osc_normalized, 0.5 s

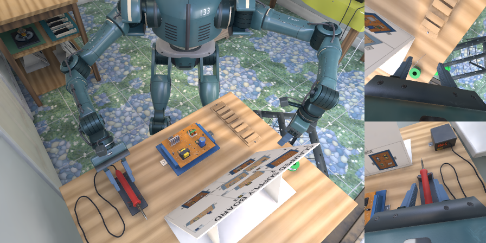R 676 -201 82, 62 44 -65, 58 -81 0, 42. L 503 348 97, 0 -22 -98, -81 58 -13, 64. Base. Camera 1014 -29 852, -60 1 -80, 0 100 1

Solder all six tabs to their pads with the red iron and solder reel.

[0.000, 0.000, -0.013, 0.000, 0.000, 0.000, 0.24, 0.235, 0.131, -0.146, -0.033, 0.132, 0.539, -0.16, 0.000, 0.000, 0.000]
